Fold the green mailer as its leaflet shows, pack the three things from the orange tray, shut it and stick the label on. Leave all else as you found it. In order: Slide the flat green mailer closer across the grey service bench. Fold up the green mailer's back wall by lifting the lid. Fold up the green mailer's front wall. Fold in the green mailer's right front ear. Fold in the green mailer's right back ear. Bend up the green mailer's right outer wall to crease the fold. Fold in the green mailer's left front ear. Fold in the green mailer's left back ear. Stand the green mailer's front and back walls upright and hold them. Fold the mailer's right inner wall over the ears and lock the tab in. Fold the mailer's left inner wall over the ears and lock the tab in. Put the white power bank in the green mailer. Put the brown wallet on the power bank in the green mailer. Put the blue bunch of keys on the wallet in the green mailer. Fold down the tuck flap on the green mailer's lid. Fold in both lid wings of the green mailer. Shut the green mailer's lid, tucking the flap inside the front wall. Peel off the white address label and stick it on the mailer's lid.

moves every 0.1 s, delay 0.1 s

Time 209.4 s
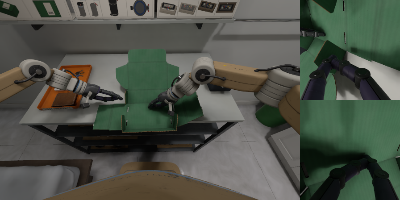C555 R508633328456589513410456496000t500525637i500532657e587559297 L455623331571570509430571495000t500474636i500467656e382562276 E500554

L491497494515518499500t500494495
Ri500471496 L493496492517520499500i500515498
Rt500506494 L493496491517520498500t500493494i500518497
Ri500471495 L493496492516520498500t500491492i500514499
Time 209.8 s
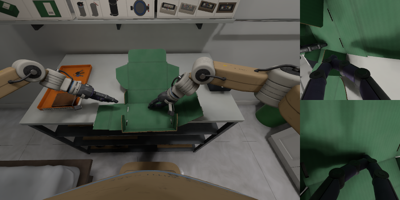C555 R508633328456589513410456496000t500524637i500532657e587559297 L450622329573568505434569531000t500474637i500468656e380560275 E500554

Rt500509492i500472495 L493496493516519499500t500493494e497489500
Rt500509493 L493496493517519499500t500494494e497490501
L493496492517519499500
Ri500471495 L493496492516519499500t500494495
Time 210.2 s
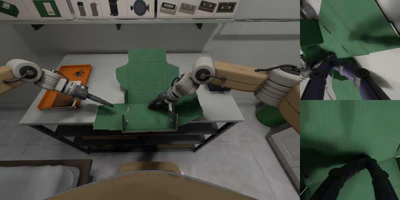C555 R508633328456589513410456496000t500525637i500532657e587559297 L447620326576566500449558563000t500474636i500467656e378557274 E500554

Ri500472495 L493497492516520499500
Rt500506494i500471495 L494496492517520498500t500494495
Rt500507493i500472495 L494496492517520498500i500514498
Rt500508493i500472496 L494496492516519499500t500493494i500514499
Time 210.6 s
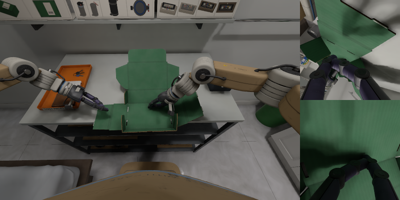C555 R508633328456589513410456496000t500525637i500532657e587559297 L444619322576565495472540587000t500474637i500467656e377554275 E500554

L494496492516519499500t500491492
Ri500472495 L493496492517520499500t500494494
L493496493517520499500
Ri500471495 L493495492517520498500t500494495i500519497
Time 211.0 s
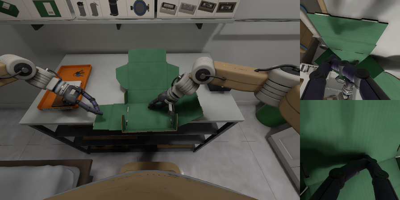C555 R508633328456589513410457496000t500525637i500532657e587559297 L441618319575566489499518598000t500474636i500467656e377551275 E500554

Rt500506495 L494496492515518498500i500514499
Rt500507494i500471495 L497497495509511499500t500493494
Rt500508493 L500498498504505500500
Rt500507494i500472495 Lt500495495
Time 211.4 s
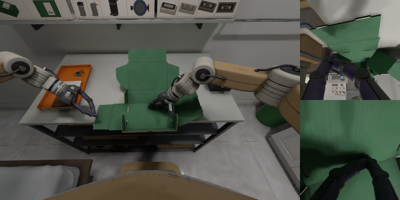C555 R508633328456589513410457496000t500525637i500532657e587559297 L439617317573566485519500598000t500474636i500467656e377548275 E500554

Rt500508492
Rt500508493i500470495
Rt500507494i500472496
Ri500471495 Lt500505503i500508499
Rt500508493i500470495 Lt500524514i500484500
Rt500506495 Lt500559520i500451488
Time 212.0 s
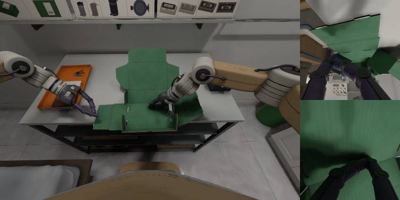C555 R508633328456589513410457496000t500525637i500532657e587559297 L439617317573567485520500598000t500477638i500468656e377547276 E500554

Rt500507495i500471495 Lt500587509i500435477
Rt500508494i500470494 Lt500597482i500444472
Rt500507495i500472495 Lt500573470i500467478
Rt500507493
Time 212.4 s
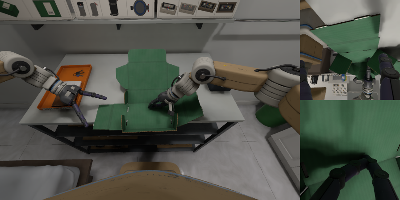C555 R508633328456589513410457496000t500525638i500532657e587559297 L439617317573567485520500598126t500563652i500410639e377547276 E500554

Rt500506494i500471495 Lt500516487
Ri500470495 Lt500504495i500497497
Rt500506494i500472496 Li500498498
Ri500471496
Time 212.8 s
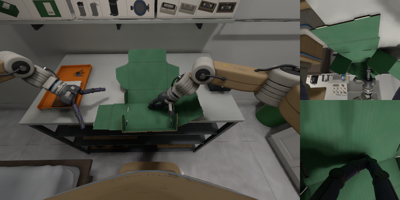C555 R508633328456589513410456496000t500525637i500532656e587559297 L439617317573567485520500598126t500604627i500399630e377547276 E500554

Rt500507493i500470496 Lt500499500
Rt500509492i500471496 L501499499
Rt500511490i500472496 L514506503t500499500i500498498
Rt500509492i500472495 L532517510
L543522512t500499500i500499498
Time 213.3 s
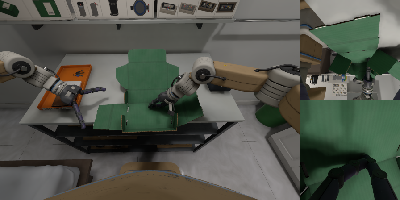C555 R508633328456589514410457496000t500524637i500532657e587559297 L441618318573567485520500598126t500602626i500399631e378548277 E500554

Rt500509493 L543520510
Rt500507495i500472495 L538516506i500498497
Rt500508494i500471494 L533511502
Rt500509493i500472494 L528508499
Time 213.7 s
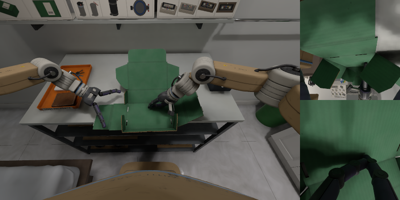C555 R508633328456589513410456496000t500524637i500532657e587559297 L458627322573566484521500598126t500601627i500401633e388555284 E500554

Rt500507494i500471495 L525506497
Ri500470495 L519503493501498501500
Rt500507493i500471496 L511499488502497501500
Rt500506494i500469495 L507497484503496500500
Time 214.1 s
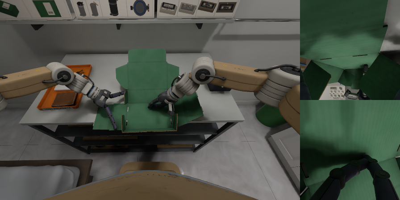C555 R508633328456589513410456496000t500525637i500532656e587559297 L467630322573567485520500598126t500601627i500402633e392559286 E500554

Ri500471495 L506496483504495499500
Ri500470495 L508496485506492499500
Rt500508493i500472495 L510497487507488499500i500499497
Ri500471495 L510496492506488499500t500497502i500500499
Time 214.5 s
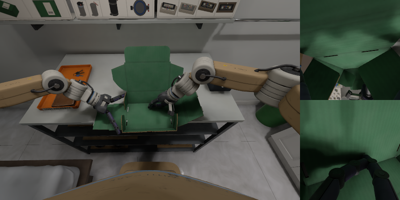C555 R508633328456589513410456496000t500525637i500532657e587559297 L471629316574567496511494599126t500602626i500402633e385562279 E500554

Ri500470494 L508495496503490499500t500492506i500509505
Ri500472495 L506495499501494499500t500488508i500516509
Rt500506495i500471494 L503495500499498500500t500486509i500520511
Rt500507495i500470494 L502495500498500500500t500488508i500519510
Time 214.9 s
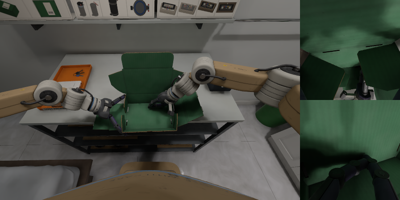C555 R508633328456589513410456496000t500525637i500532656e587559297 L474628314574567510496490599126t500597630i500407635e381564274 E500554

Rt500508494i500471495 L502495500498500500500i500514507
Rt500508493i500472496 L502495500498500500500t500481511i500523507
Rt500506494 L502495500497500500500t500480511i500521506
Rt500507493i500469495 L503495499497500500500t500481510i500519505
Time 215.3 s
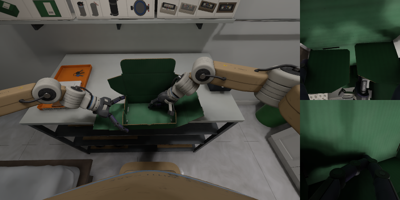C555 R508633328456589513410457496000t500525637i500532656e587559297 L474627315574567509495492600126t500589635i500420642e381563275 E500554

Rt500506494i500471496 L503495499497501500500t500478511i500520507
Ri500471495 L503495499496502499500t500481510i500516506
Rt500509492 L503494498496502499500t500483509i500513506
Rt500511490i500472495 L503494498496502500500t500477510i500523507
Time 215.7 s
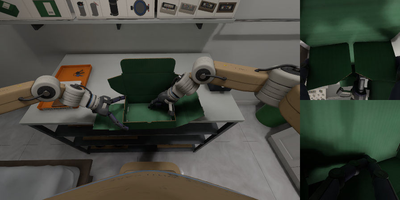C555 R508633328456589513410456496000t500524637i500532657e588559297 L473625315574567507494496600126t500586639i500423644e381562275 E500554

Rt500508493i500471495 L503495498t500474510i500528507
Rt500509493i500472495 Li500529507
Ri500471494 L504497498t500475509
Rt500507494i500472495 L504500498500502500500
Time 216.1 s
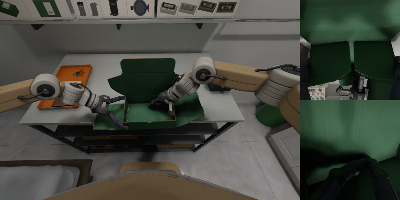C555 R508633328456589513410456496000t500525637i500532657e588559297 L473625315574567506494498600126t500585640i500424644e381562275 E500554

L503503498501502500500e504500504
Rt500508493i500470495 L503504498e504500504
Rt500506494i500471496 L503503498500503500500e504500504
Rt500507493i500472496
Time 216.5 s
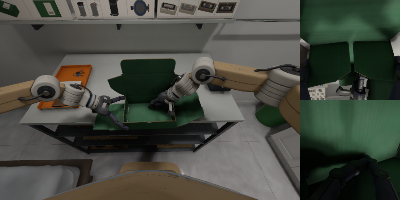C555 R508633328456589514410457496000t500525637i500532656e587559297 L473625316574567507493496600126t500585640i500423644e381562275 E500554

Rt500508493i500470496
Rt500509492i500471495
R502495499500499497500t500507494i500472495
R502477500t500508493
R505460501501500500500t500509492i500482498 Lt500477509i500531508
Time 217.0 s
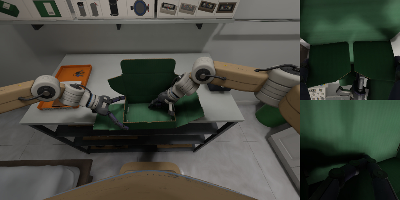C555 R508633328457589513410457496000t500524637i500531657e587559298 L473625316574566507494496600126t500584640i500423644e381562276 E500554

R511454500503502503500t500508493i500489499
R521454500505506507500t500508492i500491500
R528456500507510511500t500510491i500492500
R531459503506510511500i500490500e545488481
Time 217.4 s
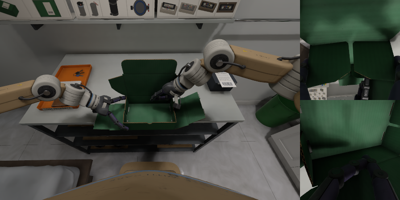C555 R513615328454587519412453497000t500524637i500532657e595551296 L474625315574566506495496600126t500584640i500423644e381562275 E500554

R530463507504508508500i500490500e535486483
R523471515502505505500t500506494
R513484520t500507494i500489499
R506493522t500506495i500488499 Lt500478508i500533508
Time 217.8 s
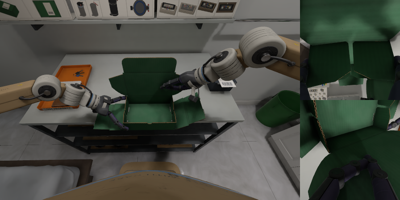C555 R524600332447579530418443504000t500525637i500535657e610547290 L473625315574567506495496600126t500584640i500423644e381562276 E500554

R503497519t500507494i500485498
R503498508t500508493i500482498
R505498494t500506495i500480497
R509498481t500508494i500477496
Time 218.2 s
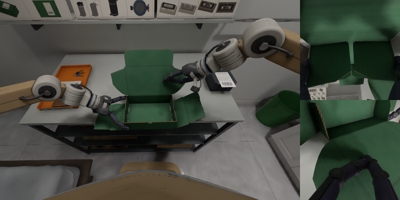C555 R525599339446579529418443503000t500525637i500533657e609545291 L474625315574566507494496600126t500585640i500423644e381562275 E500554

R513498474500501501500i500482497
R519497470499503503500i500489499
R525497467498505505500t500506494i500490500
R532496464497507508500t500506494i500490500
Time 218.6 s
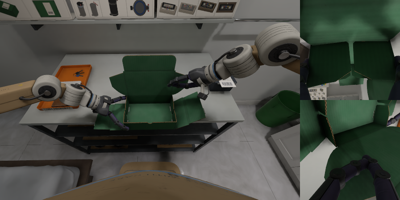C555 R531598330445578531419441505000t500526637i500532656e617546285 L474625315574566506495496600126t500585640i500423644e381562275 E500554

R537496462496508510500t500505495 Lt500479509i500533508
R539495462495508511500
R539495462495508511500i500487499
R537499465495508510500i500489499
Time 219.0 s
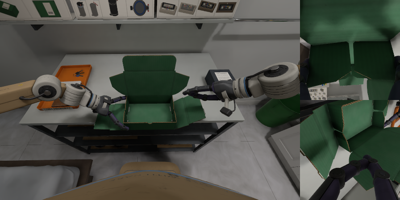C555 R546596315439572534429432517000t500526637i500533657e635547264 L474625315574567506495496600126t500585640i500424644e381562276 E500554

R535504468496508510500
R532513475497506508500t500507495i500488498
R529522480498504506500i500489499
R524533488498503504500t500506496
